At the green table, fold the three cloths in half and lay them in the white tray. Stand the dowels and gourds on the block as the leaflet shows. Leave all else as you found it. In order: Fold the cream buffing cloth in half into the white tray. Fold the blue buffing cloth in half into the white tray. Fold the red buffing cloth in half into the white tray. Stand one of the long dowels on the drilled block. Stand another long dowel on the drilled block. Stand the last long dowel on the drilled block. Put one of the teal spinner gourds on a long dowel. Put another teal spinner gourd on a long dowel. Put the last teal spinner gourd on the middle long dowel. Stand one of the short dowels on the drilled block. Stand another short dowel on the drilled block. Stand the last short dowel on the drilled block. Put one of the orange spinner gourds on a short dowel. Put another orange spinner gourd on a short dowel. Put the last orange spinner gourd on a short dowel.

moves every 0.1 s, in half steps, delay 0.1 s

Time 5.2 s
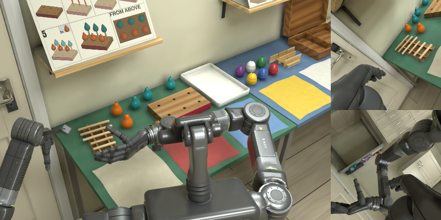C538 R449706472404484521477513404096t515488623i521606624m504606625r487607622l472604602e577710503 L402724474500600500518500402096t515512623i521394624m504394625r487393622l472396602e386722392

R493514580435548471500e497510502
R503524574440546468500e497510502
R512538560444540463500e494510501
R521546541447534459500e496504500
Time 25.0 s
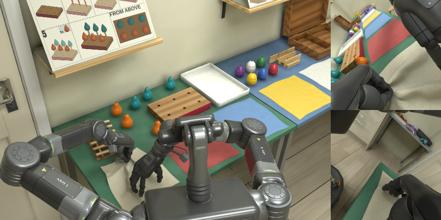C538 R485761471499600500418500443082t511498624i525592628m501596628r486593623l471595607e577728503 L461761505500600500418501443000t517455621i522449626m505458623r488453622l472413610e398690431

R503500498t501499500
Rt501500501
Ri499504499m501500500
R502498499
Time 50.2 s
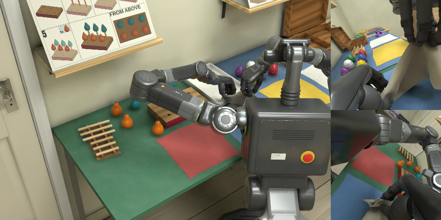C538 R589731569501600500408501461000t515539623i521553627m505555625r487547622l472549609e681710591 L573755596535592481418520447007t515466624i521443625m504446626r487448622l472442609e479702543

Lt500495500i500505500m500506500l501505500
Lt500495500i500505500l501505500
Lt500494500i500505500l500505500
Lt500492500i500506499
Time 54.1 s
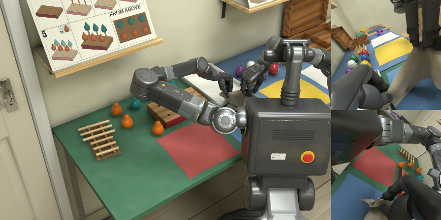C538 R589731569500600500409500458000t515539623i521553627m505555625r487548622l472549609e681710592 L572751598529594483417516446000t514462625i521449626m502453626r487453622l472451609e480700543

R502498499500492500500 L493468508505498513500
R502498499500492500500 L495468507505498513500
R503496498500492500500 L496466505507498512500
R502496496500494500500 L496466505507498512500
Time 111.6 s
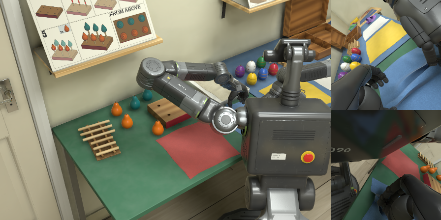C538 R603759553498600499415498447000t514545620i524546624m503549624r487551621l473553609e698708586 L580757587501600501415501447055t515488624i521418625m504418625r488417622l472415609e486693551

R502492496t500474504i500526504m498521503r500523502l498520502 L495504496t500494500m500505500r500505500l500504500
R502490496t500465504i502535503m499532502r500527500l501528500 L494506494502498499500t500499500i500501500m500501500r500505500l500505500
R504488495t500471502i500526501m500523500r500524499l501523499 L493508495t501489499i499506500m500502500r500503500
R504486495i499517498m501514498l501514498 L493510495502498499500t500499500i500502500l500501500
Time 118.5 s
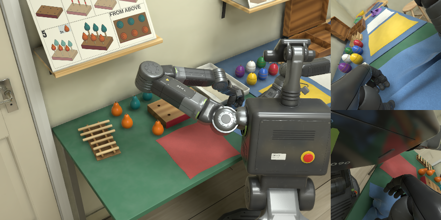C538 R604751551499600499415499447060t515509625i521584626m504585625r487585622l473587610e699703584 L578763587502600500421502438032t515476624i521429625m504429625r488429622l472427610e484697551

hold
L502496499
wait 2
L502500499
L502502499
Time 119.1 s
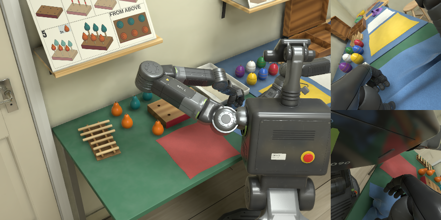C538 R604751551499600499415499447060t515509625i521584626m504585625r487585622l473587610e699703584 L578763587502600500422502438033t515477625i521429625m504429625r488428622l472426609e484697551

hold
hold
hold
L502498499503502501500
L502498499503506501500
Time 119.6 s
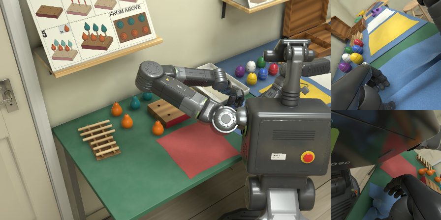C538 R604751551499600499415499447060t515509625i521584626m504585625r487585622l473587610e699703584 L578763587502600500422502438033t515477625i521429625m504429625r488428622l472426609e484697551

L501498497500510500500
L499498498500512500500
L499500498502512499500
L501502497502514499500
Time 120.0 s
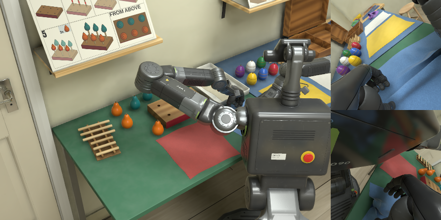C538 R604751551499600499415499447060t515509625i521584626m504585625r487585622l473587610e699703584 L578764587502600501418502443033t515477625i521429625m504429625r488428622l472426609e484697551

L501504497502512499500
L502504499500510500500
L502506499
L502506499
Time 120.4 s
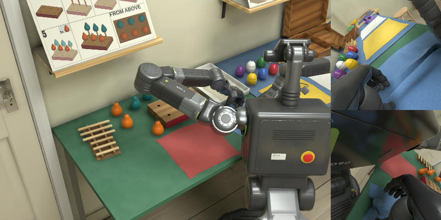C538 R604751551499600499415499447060t515509625i521584626m504585625r487585622l473587610e699703584 L578765587502600501413503450033t515477625i521429625m504429625r488428622l472426609e483698550

L501506497
L501504497
hold
L502504499
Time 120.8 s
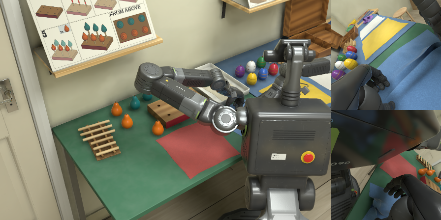C538 R604751551499600499415499447060t515509625i521584626m504585625r487585622l473587610e699703584 L578765587502600501413503450033t515477624i521429625m504429625r488428622l472426609e483699551

Lt501501500
hold
hold
Lt501494500i500508500m500508500r500508500l500508500
Lt502487500
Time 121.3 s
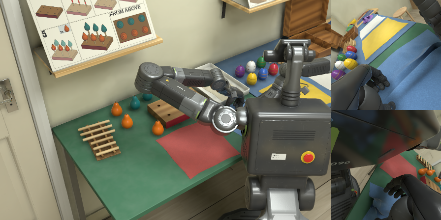C538 R604751551499600499415499447060t515509625i521584626m504585625r487585622l473587610e699703584 L578765587502600501413502450034t515478624i521429625m504429625r488428622l472426610e484698551

L501504497502500499500
Li500502500m500502500
hold
hold
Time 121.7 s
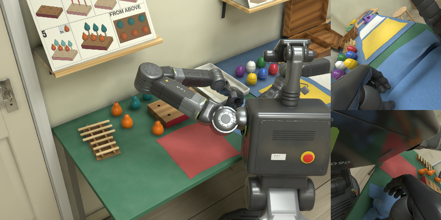C538 R604751551499600499415499447060t515509625i521584626m504585625r487585622l473587610e699703584 L577765587502600502413502450023t515475626i521437625m504437625r488436622l472434610e484698551

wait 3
L502504499
L502502499
L503498498
L503494498
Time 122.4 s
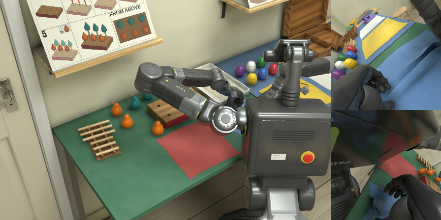C538 R604751551499600499415499447060t515509625i521584626m504585625r487585622l473587610e699703584 L577765587502600501413502450022t515474626i521437625m504437625r488436622l472434610e484698551

L503488498
L502486496
L501488497
L501492497500502500500
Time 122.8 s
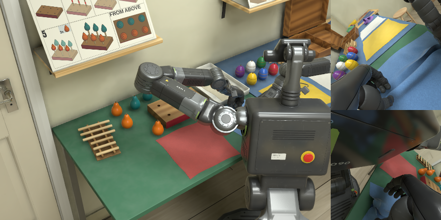C538 R604751551499600499415499447060t515509625i521584626m504585625r487585622l473587610e699703584 L578764587502600502413503450014t517465624i521437625m504437625r488436622l472434610e483698550

L502496499
hold
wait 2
L501496497t498509500i500496500m500496500r500496500l500496500
Lt498514500i500491500m500491500r500491500l500491500
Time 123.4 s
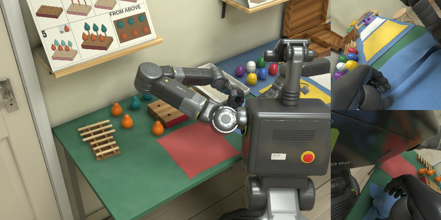C538 R604751551499600499415499447060t515509625i521584626m504585625r487585622l473587610e699703584 L578763587502600502413503451013t517465624i521437625m504437625r488436622l472434610e483698550

L501492497t499519500i500486500m500486500r500489500l500487500
L500492496t500514500i500488500m500488500r500489500l500488500
L500490496m500492500r500492500
L500490496
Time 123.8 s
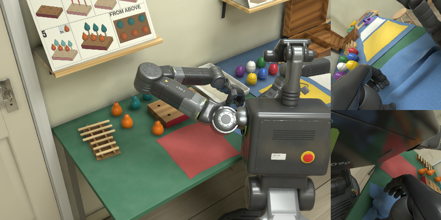C538 R604751551499600499415499447060t515509625i521584626m504585625r487585622l473587610e699703584 L577762587502600502413503451044t515482624i521424626m504424625r488425622l472421610e483698549

L501490497
L501490497498498501500
L501490497
L500490496
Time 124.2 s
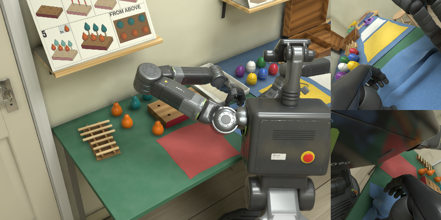C538 R604751551499600499415499447060t515509625i521584626m504585625r487585622l473587610e699703584 L577760586502600501413503451050t515485624i521421625m504421625r488421622l472418610e483697548

L500492496
hold
hold
hold
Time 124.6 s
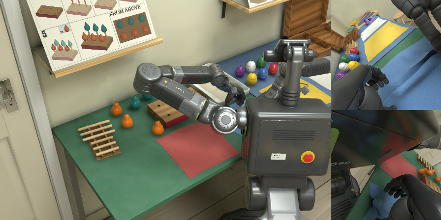C538 R604751551499600499415499447060t515509625i521584626m504585625r487585622l473587610e699703584 L577759586502600501413502450050t515486624i521421625m504421625r488421622l472418610e482697547

L502498496498500501500
L500498493497500502500
L499502491495502503500
L499504491493502504500
L499508491491500505500
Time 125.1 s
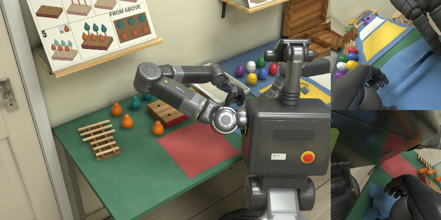C538 R604751551499600499415499447060t515509625i521584626m504585625r487585622l473587610e699703584 L577760585501600498413500451050t515486624i521421625m504421625r488421622l472418610e483697548

L500510493491500505500
L501512495
L501512495
L501512495
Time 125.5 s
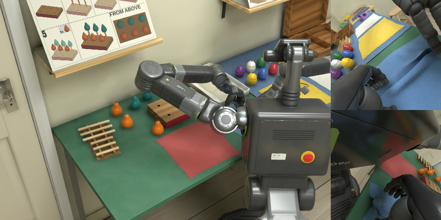C538 R604751551499600499415499447060t515509625i521584626m504585625r487585622l473587610e699703584 L576762584498600493413495451050t515486624i521421625m504420625r488421622l472418610e484696550

L501510497
L502508499
L502506499
hold
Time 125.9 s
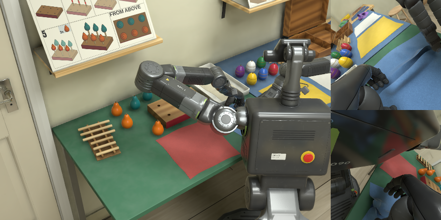C538 R604751551499600499415499447060t515509625i521584626m504585625r487585622l473587610e699703584 L576765583498600493413495451050t515486624i521421625m504420625r488421622l472418610e484696550

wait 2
Lt500494500i500505500m500505500r500505500l500503500
hold
Li500505500m500505500r500505500
Lt500496500i500505500m500505500r500505500l500503500
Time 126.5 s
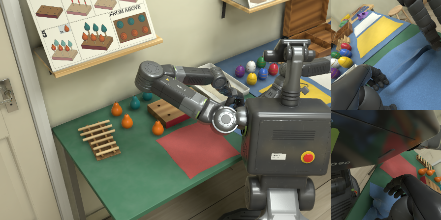C538 R604751551499600499415499447060t515509625i521584626m504585625r487585622l473587610e699703584 L576765583498600493413495451042t515482624i521425626m504424625r488424622l472421610e484697550

Lt500496500i500505500m500505500r500505500l500503500
Li500505500m500505500r500505500l500503500
Lt500496500i500506500m500505500r500506500l500504500
Lt499496500i500505500m500505500r500506500
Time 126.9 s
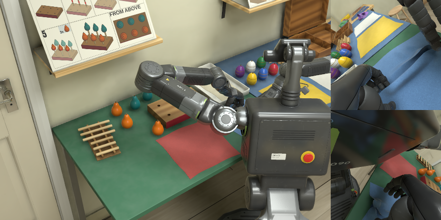C538 R604751551499600499415499447060t515509625i521584626m504585625r487585622l473587610e699703584 L576765583498600493413495451032t516477624i521430626m504430625r488430622l472424610e484697550

Lt499496500i500506500m500505500r500506500l500504500
Lt500496500i500506500m500505500r500506500l500504500
Lt500495500i500506500m500505500r500506500l500504500
Lt500495500i500506500m500505500r500506500l500505500
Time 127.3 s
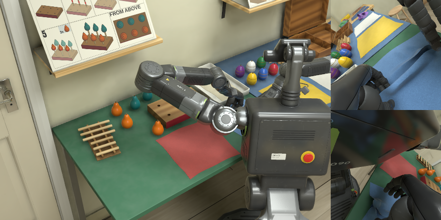C538 R604751551499600499415499447060t515509625i521584626m504585625r487585622l473587610e699703584 L576765583498600493413495451022t515473624i521437626m504436625r488437622l472428610e484697550

Lt500495500i500506500m500505500r500506500l501506500
Lt500495500i500506500m500506500r500506500l501506500
Lt500495500i500506500m500506500r500506500l500506500
Lt500495500i500507500m500506500r500506500l500506500
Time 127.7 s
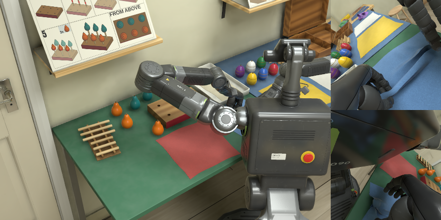C538 R604751551499600499415499447060t515509625i521584626m504585625r487585622l473587610e699703584 L576765583498600493413495451010t515467625i521444626m504442626r488444622l473435610e484697550

Lt500494500i500507499m500506500r500506499l500506500
Lt500492499i500507498m500507499r500505499l500506499
Lt500496499m500508499l500506499
Lt501486496i499507498m500505498l500509500
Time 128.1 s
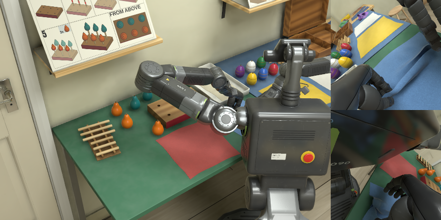C538 R604751551499600499415499447060t515509625i521584626m504585625r487585622l473587610e699703584 L576765583498600493413495451005t515468626i522449626m504446627r488452621l472442610e484696550

Lt503470489i498514494m501508496
Lt505457480i497520490m501510493
Lt505456477i497521489m501511494
Lt505457477
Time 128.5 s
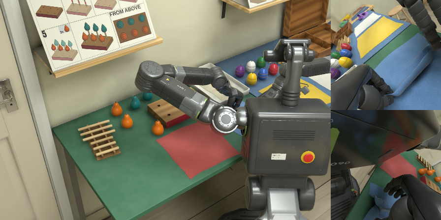C538 R604751551499600499415499447060t515509625i521584626m504585625r487585622l473587610e699703584 L576765583498600493413495451000t515465625i522453625m504450625r488453621l472451610e484696550

hold
Lm503510495
Li497524488
hold
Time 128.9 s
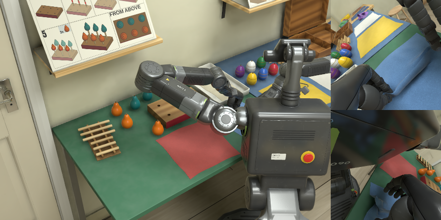C538 R604751551499600499415499447060t515509625i521584626m504585625r487585622l473587610e699703584 L576765583498600493413495451000t513461624i521450625m502452625r488453621l472451610e484696550

hold
Lt507460478m503510495
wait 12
L501494497
L501488497502500499500e495508496
L500482500503498498500
L500480500506498499500m503511494
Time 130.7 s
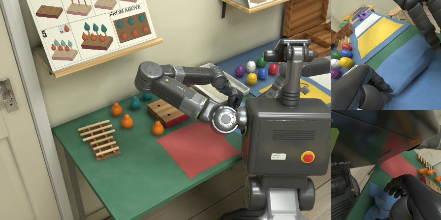C538 R604751551499600499415499447060t515509625i521584626m504585625r487585622l473587610e699703584 L576763583499600494413496451000t513460624i522451625m502451625r488453621l472451610e484697550

L502476499506498499500
L502476499
L500476500503498498500
L501476502506498499500
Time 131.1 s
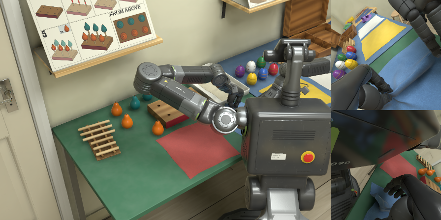C538 R604751551499600499415499447060t515509625i521584626m504585625r487585622l473587610e699703584 L576759584499600497414498450000t514459624i522451625m506450626r488453621l472451610e483697548

L502476499
L502476499t506461478
L501476502
L501476502500498500500
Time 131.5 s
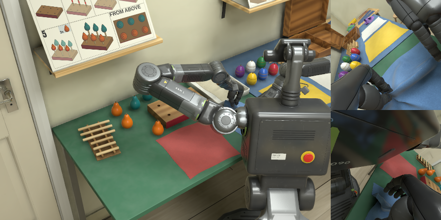C538 R604751551499600499415499447060t515509625i521584626m504585625r487585622l473587610e699703584 L576755584500600500414500449000t514459624i522451625m507450626r488453621l472451610e482696546

L503476501
L502476499
L502476499
L501476502
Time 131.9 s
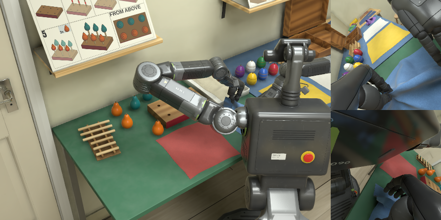C538 R604751551499600499415499447060t515509625i521584626m504585625r487585622l473587610e699703584 L576750584500600500414500448000t514459624i522451625m507450626r488453621l472451610e482694545

L501476502
L503476501500498500500
L503476501
L503478501
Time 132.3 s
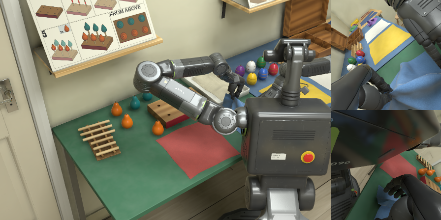C538 R604751551499600499415499447060t515509625i521584626m504585625r487585622l473587610e699703584 L576745585500600500415500448000t514459624i522451625m507450626r488453621l472451610e483693544

L503482501
L502486499
hold
L502496499
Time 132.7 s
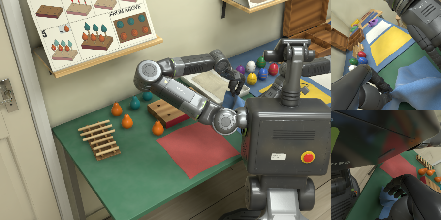C538 R604751551499600499415499447060t515509625i521584626m504585625r487585622l473587610e699703584 L576742585500600500415500448000t514459624i522451625m507450626r488453621l472451610e483691544

hold
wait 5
Rt500498499i500502499m500501500r500502500l500501500
R497500499502500499500t500492499i500507499m500507500r500507500l500507498
R494502501t500487500i500513500m500512500r500513500l500511496
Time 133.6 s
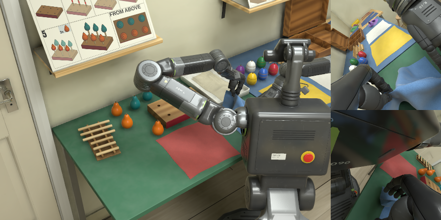C538 R604751551499600499415499447060t515509625i521584626m504585625r487585622l473587610e699703584 L576742586500600500415500448000t514459624i522451625m507450626r488453621l472451610e483691544

R490504503503498498500t500484500i500513501m500517500r501515500l499513494
R489506504502498496500t500485499i500514499m500515500r501513500l499511494
R487506505504498495500i500509498
R487508505504498495500r500506500
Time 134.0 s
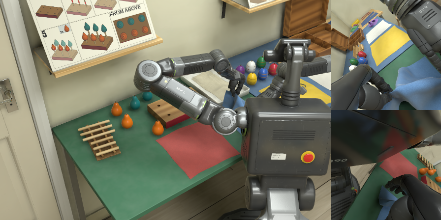C538 R602752552501600500416501446094t515492624i521601626m504602626r488601622l472599605e695703586 L576742586500600500415500448000t514459624i522450625m507450626r488453621l472451610e483691544

R489508504
R491510505502498496500
R491510505504498495500
R490512503504498495500
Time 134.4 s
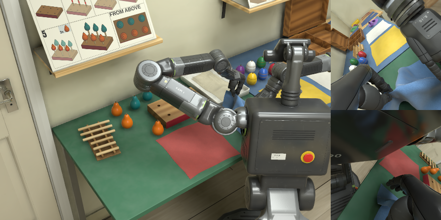C538 R599754554504600502417505445096t515488623i521606624m504606625r488607622l472601604e691702587 L576742586500600500415500448000t514459624i522450625m507450626r488453621l472451610e483691544

R492512502504496495500
R494514501
R496514500
R497514502
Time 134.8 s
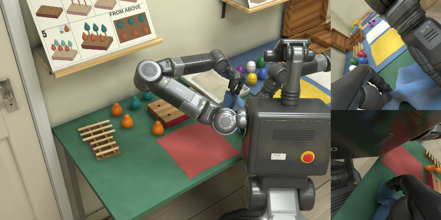C538 R597757555507600505418509443096t515488623i521606624m504606625r488607622l472601604e687702588 L576742586500600500415500448000t514459624i522450625m507450626r488453621l472451610e483691544

R498514501e494502501
R500514500
R499512498502500499500
R499508498
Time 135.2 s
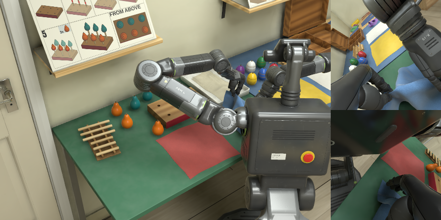C538 R597761555507600505418509443096t515488623i521606624m504606625r488607622l472601604e686703589 L576742586500600500415500448000t514459624i522450625m507450626r488453621l472451610e483691544

hold
hold
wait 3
R503502498
R503504498
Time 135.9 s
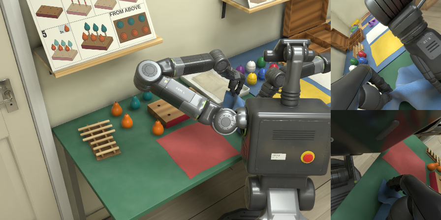C538 R596762555508600506418510443096t515488623i521606624m504606625r488607622l472601604e685703589 L576742586500600500415500448000t514459624i522450625m507450626r488453621l472451610e483691544

R502506499
R501506497499500503500
R501506497
R503506498
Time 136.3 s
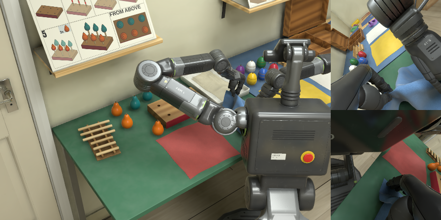C538 R596764555507600505418509443096t515488623i521606624m504606625r488607622l472601604e685704589 L576742586500600500415500448000t514459624i522450625m507450626r488453621l472451610e483691544

R502504499
R502504499
hold
Rm500501500
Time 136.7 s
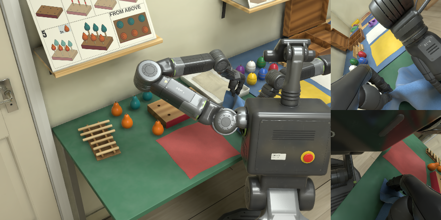C538 R596764555506600505418508443096t515488623i521606624m504606625r488607622l472601604e686705589 L576742585500600500415500448000t514459624i522450625m507450626r488453621l472451610e483691544

hold
hold
hold
hold
Rm500501501
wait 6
Rm500502500
hold
Rm499502500
R500502496
R493502492
R489502488
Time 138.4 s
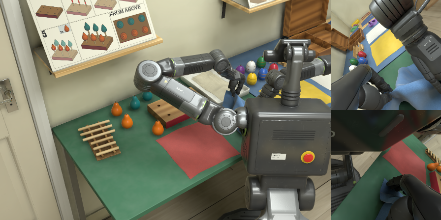C538 R596764555506600505418507443096t515488623i521606624m504606626r488607622l472601604e686705589 L576742586500600500415500448000t514459624i522450625m507450626r488453621l472451610e483691544

R487502489m500505499
R486502487m500508499
R486502487m500510499
R488502486m500510499
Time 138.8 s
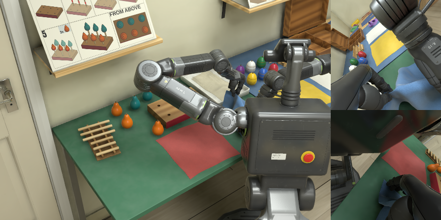C538 R594764553506600505418508444096t515488623i521606624m504602626r488607622l472601604e683705590 L576742586500600500415500448000t514459624i522450625m507450626r488453621l472451610e483691544

R489502488
R489502488m500511498
R486502487
R486502487m500509498
